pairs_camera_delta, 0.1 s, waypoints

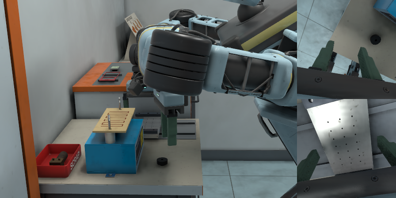R -10 59 1419, 4 96 27, -100 1 10, 110. L 50 90 1045, 3 96 28, -21 -27 94, 47. Base. Camera 1290, -4 -96 -27

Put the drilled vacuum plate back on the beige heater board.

R: position x=+2 y=+22 z=+5 rotation rx=+0.0 ry=-0.1 rz=+0.4 | L: position x=+0 y=+0 z=+0 | base forward=-1 left=+0 turn_left=+0.0
